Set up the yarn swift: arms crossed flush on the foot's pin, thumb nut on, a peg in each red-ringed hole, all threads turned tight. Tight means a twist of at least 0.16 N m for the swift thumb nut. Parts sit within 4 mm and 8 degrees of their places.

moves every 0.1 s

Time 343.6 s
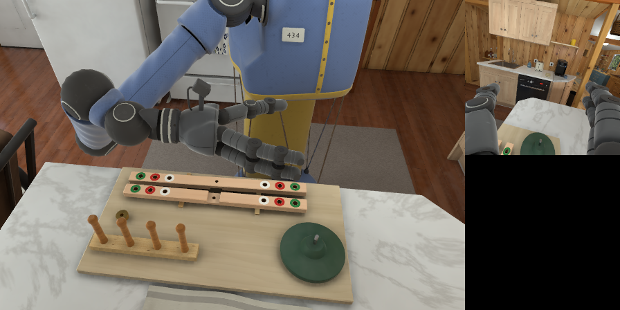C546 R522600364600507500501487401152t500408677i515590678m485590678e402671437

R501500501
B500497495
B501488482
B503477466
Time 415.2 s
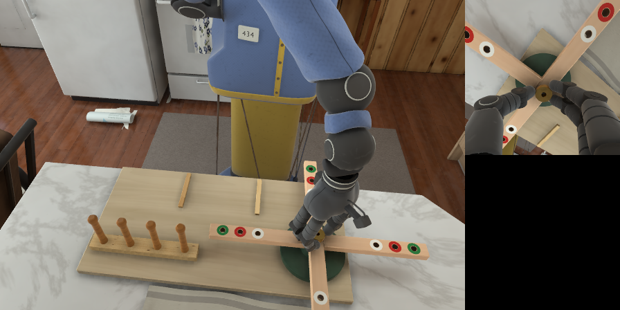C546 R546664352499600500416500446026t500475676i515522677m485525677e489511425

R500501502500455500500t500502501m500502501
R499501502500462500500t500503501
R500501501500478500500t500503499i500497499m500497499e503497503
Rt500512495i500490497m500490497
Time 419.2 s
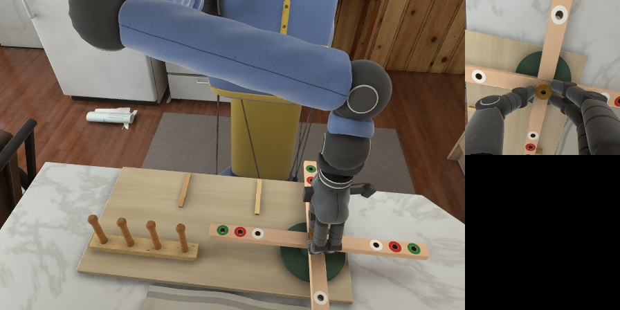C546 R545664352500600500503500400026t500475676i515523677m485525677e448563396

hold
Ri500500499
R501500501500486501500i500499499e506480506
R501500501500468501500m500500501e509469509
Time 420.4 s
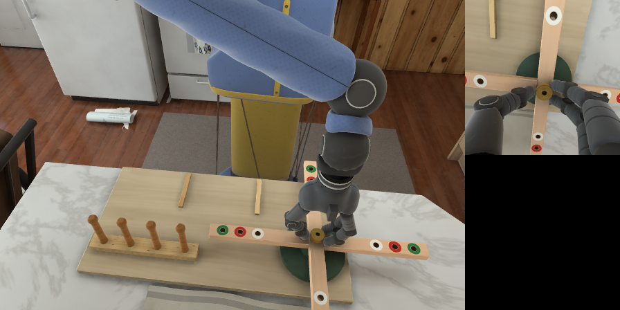C546 R545664352500600500600500504027t500475676i515524677m485525677e454544403

R501500500499456500500
R501500499499456500500
R502500499500453501500
R503501500500449501500
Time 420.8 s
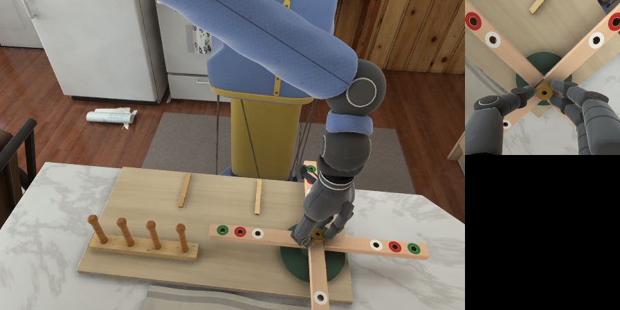C546 R545664351499600500575500566027t500475676i515524677m485525677e458538405

R502500500500448500500e513480510
R502500501500447500500
R502500501499447500500
R503501501500447500500e517479512
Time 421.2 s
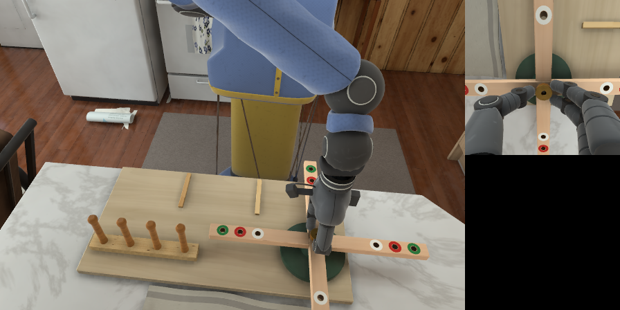C546 R545664351500600500508500600027t500475676i515523677m485525677e463531409

R502500500500447500500
R503500500500445500500
R502501501499445500500e519480514
R502500502499445500500
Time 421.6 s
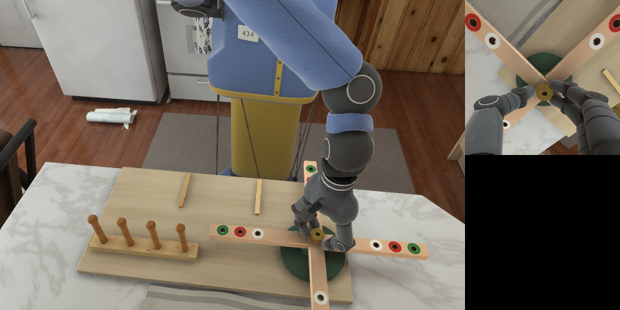C546 R546664351500600500434500575027t500475676i515523677m485525677e472522415

R503500503500445500500i500499499
R502500502500444500500
R502501502500445500500e524483516
R502501502500445500500
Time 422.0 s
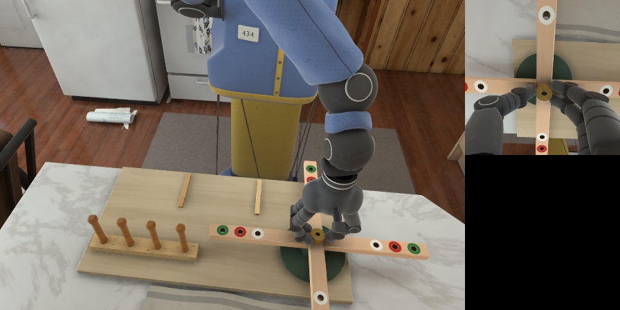C546 R546664352500600500400500504027t500475676i515524676m485525677e481515421

R502501502500445500500i500498500
R501500502499445500500t500500501i500501502m500499501
R500501502499448500500t500502501i500503502m500501501
R500501502500454500500t500503501i500503501m500501500
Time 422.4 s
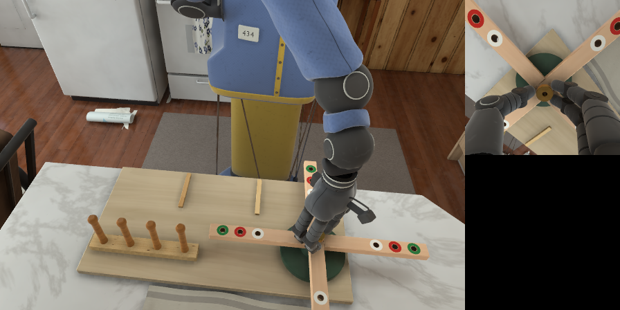C546 R546664353500600500426500432027t500476676i515525678m485525678e491510427

R500501502500462500500t500504500e506497504
R500500501500479500500t500503499i500496499m500495499
R500501501500493500500t500512495i500487496m500487496
Rt500519491i500482494m500481494
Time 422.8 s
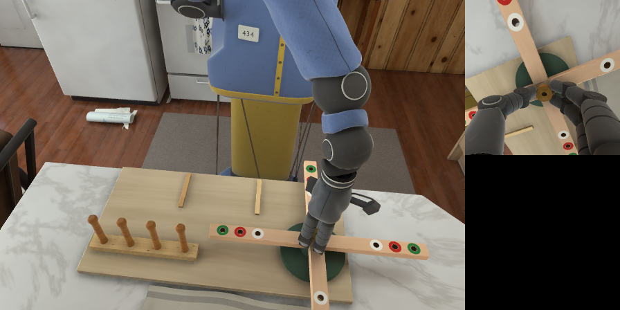C546 R546664353500600500448500415020t500479676i515520676m485523678e493509428

Rt500515494i500489497m500487496
R501500501500507500500t500517493i500490497m500485495e487504494
R502500500500526500500e460517478
R501500500500544500500t500519492i500486495m500482494e442531466
